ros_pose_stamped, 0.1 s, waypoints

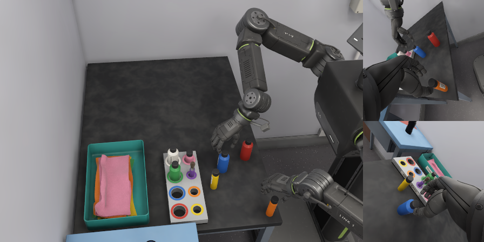R 471 14 127, 0 0 -100, 96 30 0, 38, tips 13 14 105, 18 64 105, 3 65 105, -11 65 102, -23 67 92. L 348 207 123, 0 0 -100, -53 85 0, 37, tips 12 -15 104, 18 -64 105, 3 -64 105, -11 -64 102, -23 -66 92. Base. Camera 739 782 1107, -10 -68 -73, -99 12 3
right_pose: {position: {x: 0.4708, y: 0.0144, z: 0.1271}, orientation: {x: -0.593, y: -0.805, z: 0.000, w: 0.001}}
right_gripper: {position: 0.0382}
right_thumb: {thumb_x: 0.0126, thumb_y: 0.0136, thumb_z: 0.1049}
right_index: {index_x: 0.0180, index_y: 0.0642, index_z: 0.1055}
right_middle: {middle_x: 0.0029, middle_y: 0.0647, middle_z: 0.1053}
right_ring: {ring_x: -0.0110, ring_y: 0.0646, ring_z: 0.1018}
right_little: {little_x: -0.0231, little_y: 0.0666, little_z: 0.0916}
left_pose: {position: {x: 0.3475, y: 0.2072, z: 0.1226}, orientation: {x: 0.273, y: -0.962, z: 0.000, w: 0.000}}
left_gripper: {position: 0.0366}
left_thumb: {thumb_x: 0.0123, thumb_y: -0.0150, thumb_z: 0.1044}
left_index: {index_x: 0.0180, index_y: -0.0644, index_z: 0.1053}
left_middle: {middle_x: 0.0034, middle_y: -0.0640, middle_z: 0.1052}
left_ring: {ring_x: -0.0109, ring_y: -0.0642, ring_z: 0.1021}
left_little: {little_x: -0.0230, little_y: -0.0665, little_z: 0.0922}
base: {forward: 0.0000, left: 0.0000, turn_left: 0.000}

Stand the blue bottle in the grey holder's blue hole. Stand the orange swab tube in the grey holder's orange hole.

right_pose: {position: {x: 0.4709, y: 0.0149, z: 0.1056}, orientation: {x: -0.591, y: -0.806, z: -0.001, w: 0.001}}
right_thumb: {thumb_x: 0.0123, thumb_y: 0.0142, thumb_z: 0.1049}
right_index: {index_x: 0.0180, index_y: 0.0634, index_z: 0.1054}
right_middle: {middle_x: 0.0029, middle_y: 0.0642, middle_z: 0.1053}
right_ring: {ring_x: -0.0109, ring_y: 0.0639, ring_z: 0.1017}
right_little: {little_x: -0.0238, little_y: 0.0666, little_z: 0.0915}
left_pose: {position: {x: 0.3463, y: 0.2055, z: 0.1006}, orientation: {x: 0.268, y: -0.963, z: 0.001, w: 0.001}}
left_thumb: {thumb_x: 0.0125, thumb_y: -0.0153, thumb_z: 0.1045}
left_index: {index_x: 0.0180, index_y: -0.0635, index_z: 0.1052}
left_middle: {middle_x: 0.0034, middle_y: -0.0633, middle_z: 0.1052}
left_ring: {ring_x: -0.0109, ring_y: -0.0639, ring_z: 0.1021}
left_little: {little_x: -0.0230, little_y: -0.0667, little_z: 0.0921}
base: {forward: -0.0010, left: 0.0002, turn_left: 0.000}
